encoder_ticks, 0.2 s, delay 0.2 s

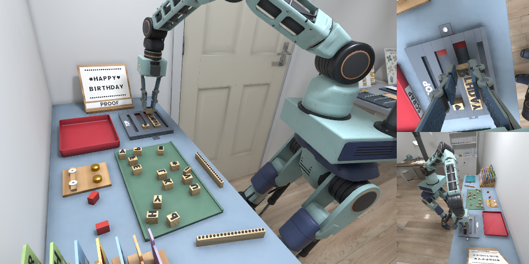R joints 7 58 -44 79 49 58 11, 550 -316 67, 9 2 -100, -95 -29 -9, 23. Torso joints 358. Base. Camera 546 547 427, -21 -85 -48, -98 19 9
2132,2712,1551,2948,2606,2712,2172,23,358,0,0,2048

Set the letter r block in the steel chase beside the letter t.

2128,2728,1550,2956,2625,2697,2160,13,359,0,0,2048
